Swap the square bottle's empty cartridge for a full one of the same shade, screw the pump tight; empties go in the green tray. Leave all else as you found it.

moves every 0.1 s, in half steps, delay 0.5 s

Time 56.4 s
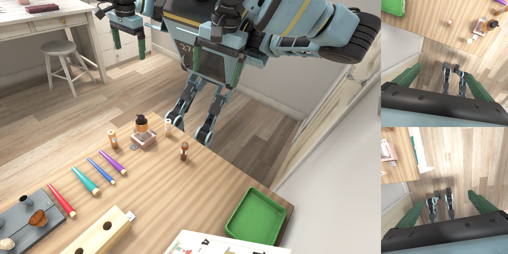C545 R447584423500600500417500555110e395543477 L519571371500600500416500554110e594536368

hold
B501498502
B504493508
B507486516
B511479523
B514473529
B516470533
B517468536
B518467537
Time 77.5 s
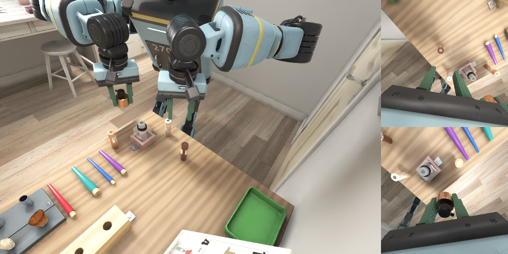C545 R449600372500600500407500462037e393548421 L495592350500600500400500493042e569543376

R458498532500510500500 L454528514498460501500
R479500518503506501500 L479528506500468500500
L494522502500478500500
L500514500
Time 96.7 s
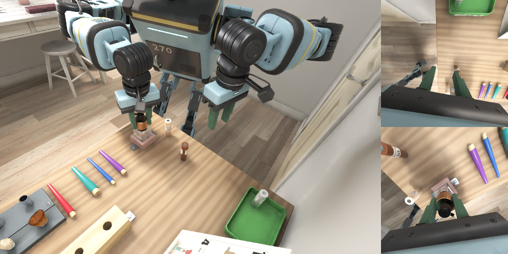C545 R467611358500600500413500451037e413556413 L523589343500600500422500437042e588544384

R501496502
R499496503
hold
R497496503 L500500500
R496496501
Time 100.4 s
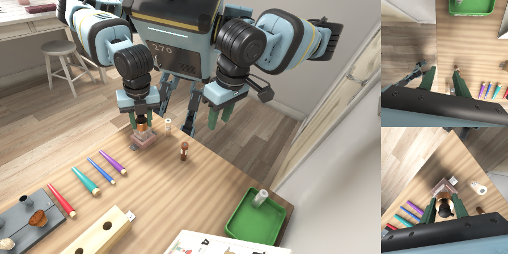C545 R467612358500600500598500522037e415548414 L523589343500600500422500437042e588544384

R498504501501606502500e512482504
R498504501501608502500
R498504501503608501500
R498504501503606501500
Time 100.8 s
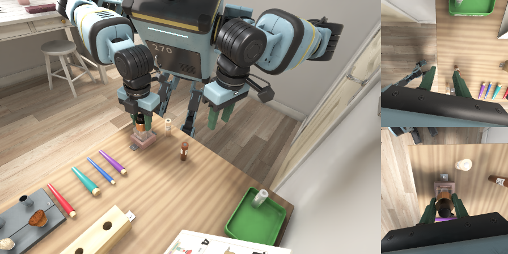C545 R467612358500600500584500445037e417545415 L523589343500600500422500437042e588544384

R498504501501600502510
R499504503501564502509e514486503
hold
hold
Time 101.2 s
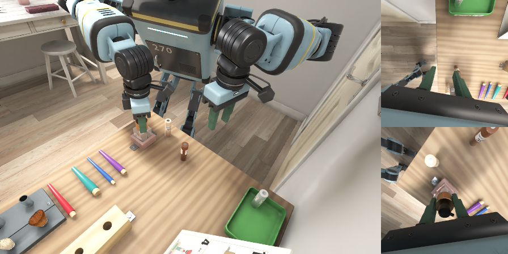C545 R467612358500600499519499402037e418541415 L523589342500600500422500437042e588544384

R499500498502492499500
R500500500502454499500
R500500500500412500500
R500500500499394498500
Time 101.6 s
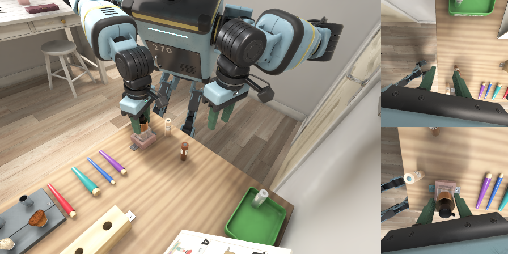C545 R467613358499600500463499407046e421538416 L523589342500600500422500437042e588544384

R500500500499390498500
R500500500500390500500
R500500500500390500500
R500500500499392498500
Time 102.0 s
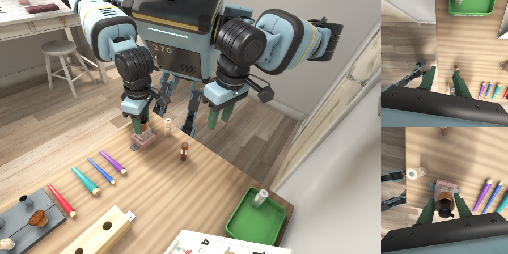C545 R467613358499600500485500401046e421539416 L523589342500600500422500437042e588544384

R500500500499392498500e491510499
R500500500500390500500
R500500500500390500500
R500500500499390498500
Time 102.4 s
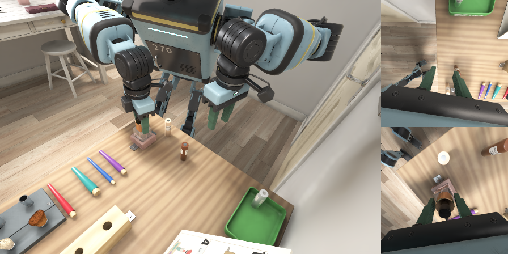C545 R467613358500600500562500422046e418543415 L523589342500600500422500437042e588544384

R500500500499390498500
R500500500500390500500
R500500500500390500500
R502502499499388498500e497508499
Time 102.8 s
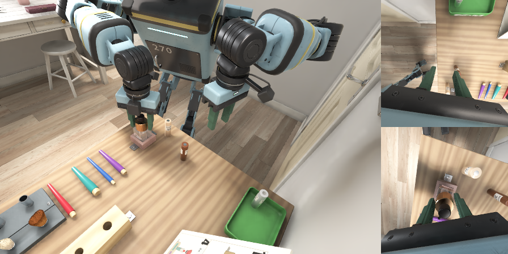C545 R467613358500600500600500492046e416546414 L523589342500600500422500437042e588544384

R500500500499390498500
R500500500500390500500
R500502500500398500500
R502500499500436500500
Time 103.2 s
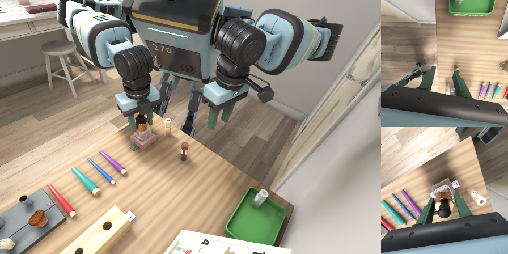C545 R467613358500600500580500559046e415550414 L523589342500600500422500437042e588544384

R500500500500478500500
hold
R500500500500500500482
hold
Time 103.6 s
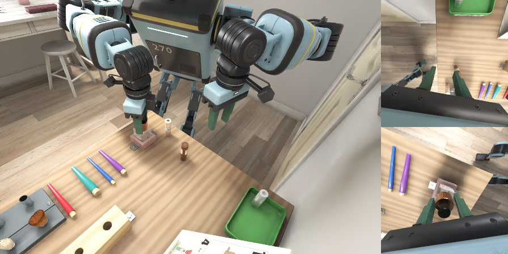C545 R467613358500600500501500600046e414552413 L523589342500600500422500437042e588544384

hold
hold
hold
hold
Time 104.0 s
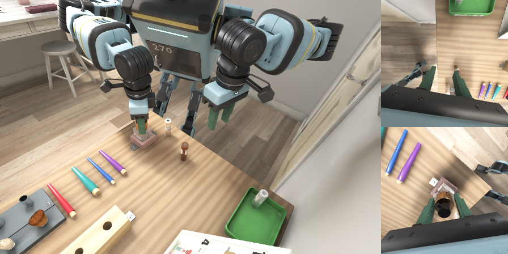C545 R467613358500600500482500598046e414553413 L523589342500600500422500437042e588544384

R500500500500546500500
R500500500500592500500
R500500500500608500500
R500500500500610500500e505482502
R501500502500610500500
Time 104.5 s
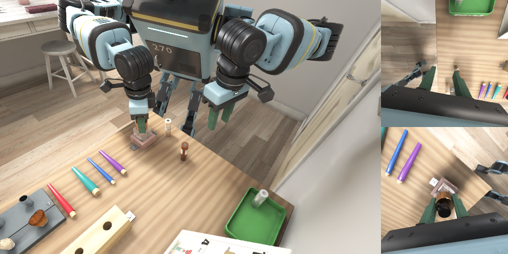C545 R467613358500600500482500598037e414553413 L523589342500600500422500437042e588544384

R499500503500610500500
R499500503502610499500
R501500502503610501500
R501500502503610501500
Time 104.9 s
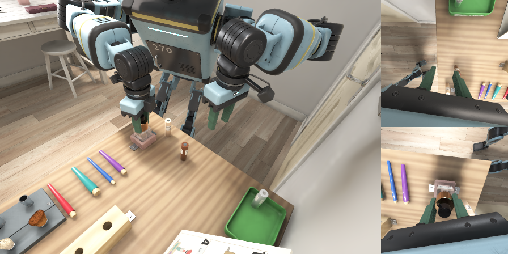C545 R467613358500600500544500590037e414552413 L523589342500600500422500437042e588544384

R501500502501610502500
R501500502500612500500e510480503
R501500502502610499500
R501500502502610499500
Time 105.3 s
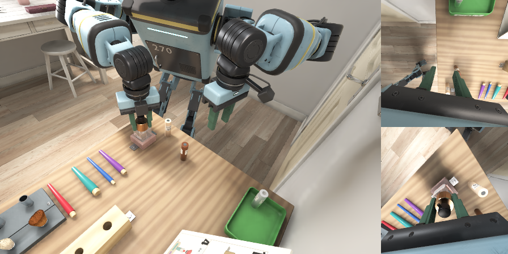C545 R467613358501600499596500528037e414548414 L523589342500600500422500437042e588544384

R501500502503610501500
R501500502503610501500
R501500502500610500500
R501502502500610500500e516482503
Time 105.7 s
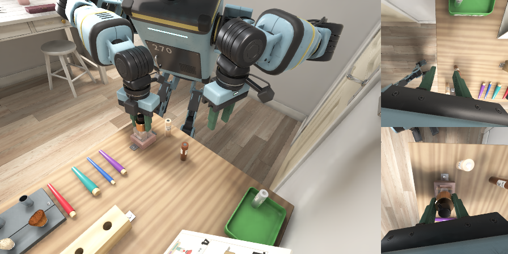C545 R467613358500600499586499449037e416545415 L523589342500600500422500437042e588544384

R501502502502602499510
R500500500502564499509
hold
R499502498
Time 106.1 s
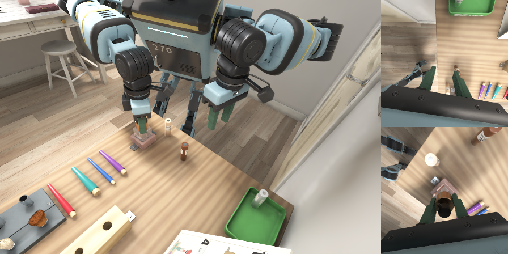C545 R467613358499600499521499402037e418542415 L523589342500600500422500437042e588544384

R500500500500492500500
R500500500500454500500
R500500500500414500500
R500500500500394500500
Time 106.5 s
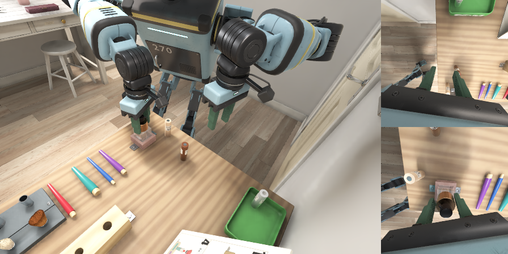C545 R467613358500600500463500407046e421538416 L523589343500600500422500437042e588544384

R500500500500390500500
R500500500500390500500e490514497
R500500500499390498500
R500500500499390498500
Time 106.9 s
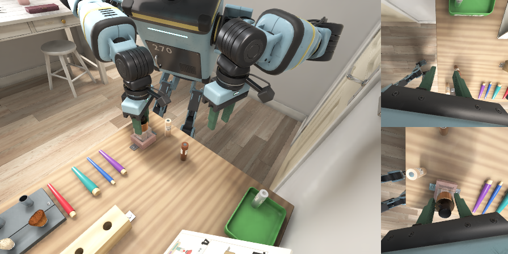C545 R467613358500600500485500401046e420539416 L523589342500600500422500437042e588544384

R500500500500390500500
R500500500500390500500
R500500500500390500500
R500500500499390498500e495510498
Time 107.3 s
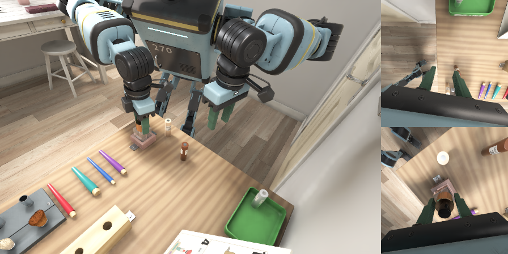C545 R467613358500600500562500421046e418543415 L523589342500600500422500437042e588544384

R500500500499390498500
R500500500500390500500
R500500500500390500500
R500500500499390498500
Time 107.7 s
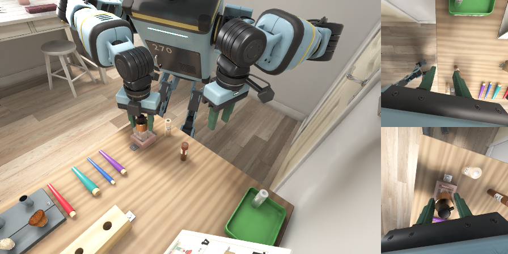C545 R467613358500600500600500492046e416547414 L523589342500600500422500437042e588544384

R500500500499390498500
R500502500500392500500
R500500500500390500500
R500500500500388500500e500504500
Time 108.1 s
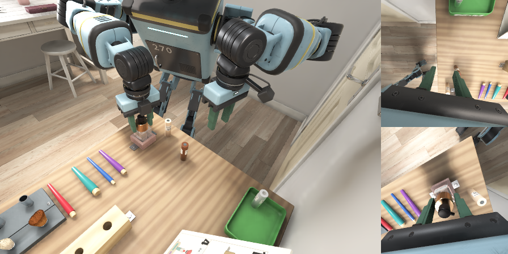C545 R467613358500600500573500568046e415550414 L523589342500600500422500437042e588544384

R500500500500398500500
R500500500500436500500
R500500500500476500500
R500500500
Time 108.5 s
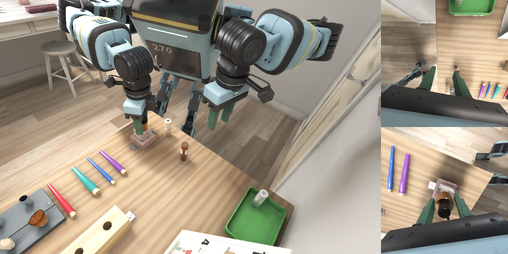C545 R467613358500600500500500600046e414553413 L523589342500600500422500437042e588544384

R500500500500500500482
hold
hold
hold
